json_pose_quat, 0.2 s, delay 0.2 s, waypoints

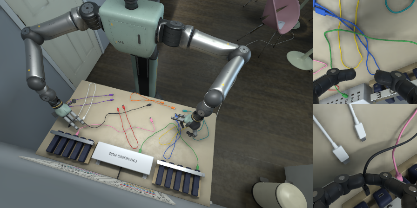R 577 -275 45, 25 35 -91, 26 88 41, 0, tips 0 -9 128, 23 86 141, 0 6 131, -23 89 140. L 464 440 138, 20 -15 -97, 63 78 1, 25, tips 0 23 129, 23 -103 129, 0 -20 131, -23 -103 129. Base. Camera 768 305 966, -46 -8 -89, -26 96 5
{"right": {"position": [0.577, -0.275, 0.045], "rotation": [0.096, 0.155, 0.964, 0.195], "gripper": 0.000, "thumb": [0.000, -0.009, 0.128], "index": [0.023, 0.086, 0.141], "middle": [0.000, 0.006, 0.131], "ring": [-0.023, 0.089, 0.140]}, "left": {"position": [0.464, 0.440, 0.138], "rotation": [0.120, 0.332, 0.935, -0.040], "gripper": 0.025, "thumb": [0.000, 0.023, 0.129], "index": [0.023, -0.103, 0.129], "middle": [0.000, -0.020, 0.131], "ring": [-0.023, -0.103, 0.129]}, "base": [0.000, 0.000, 0.000]}

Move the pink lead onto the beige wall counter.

{"right": {"position": [0.568, -0.316, 0.047], "rotation": [0.102, 0.146, 0.925, 0.336], "thumb": [0.000, -0.004, 0.126], "index": [0.023, 0.078, 0.145], "middle": [0.000, -0.002, 0.126], "ring": [-0.023, 0.090, 0.140]}, "left": {"thumb": [0.000, 0.022, 0.129], "ring": [-0.023, -0.103, 0.128]}}
